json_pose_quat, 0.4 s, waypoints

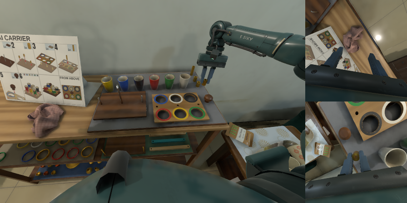R 491 -382 883, -22 11 -97, 43 90 0, 18. L 444 367 1036, 12 -6 -99, -48 87 -11, 70. Base. Head -14 46. Camera 107 -20 1211, 67 -17 -72, -25 -97 0
{"right": {"position": [0.491, -0.382, 0.883], "rotation": [0.120, -0.216, -0.968, -0.028], "gripper": 0.018}, "left": {"position": [0.444, 0.367, 1.036], "rotation": [0.049, -0.250, 0.966, -0.044], "gripper": 0.070}, "base": [0.000, 0.000, 0.000], "head": [-0.249, 0.801]}

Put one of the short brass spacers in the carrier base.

{"right": {"position": [0.493, -0.339, 0.964], "rotation": [0.121, -0.245, -0.961, -0.033], "gripper": 0.000}, "head": [-0.247, 0.801]}
